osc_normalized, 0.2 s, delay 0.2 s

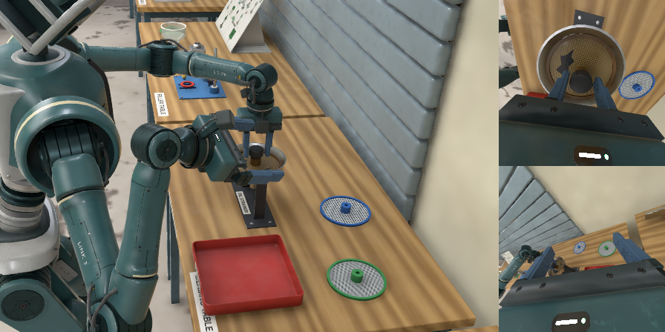R 356 -364 430, 94 20 -29, 9 -93 -35, 110. L 541 58 164, 0 0 -100, 98 -19 0, 46. Base. Camera -26 -1187 941, 35 78 -52, 93 -37 6

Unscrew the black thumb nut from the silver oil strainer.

[0.000, 0.000, 0.000, 0.000, 0.000, 0.000, -1.00, -0.002, -0.003, 0.001, 0.002, -0.005, -0.709, 0.17, 0.000, 0.000, 0.000]
